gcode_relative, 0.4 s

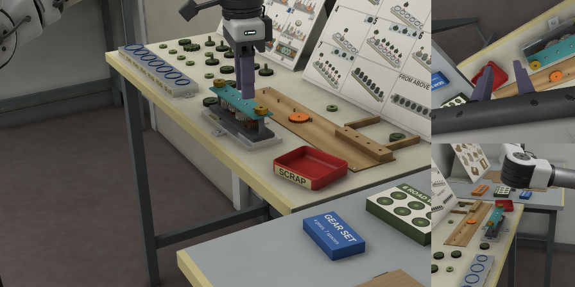R 668 -95 142, 0 -1 -100, 0 100 -1, 34. Camera 479 -1053 508, 13 89 -43, 98 -17 -6

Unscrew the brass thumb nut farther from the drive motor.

G91 G1 X29.2 Y42.9 Z-26.4
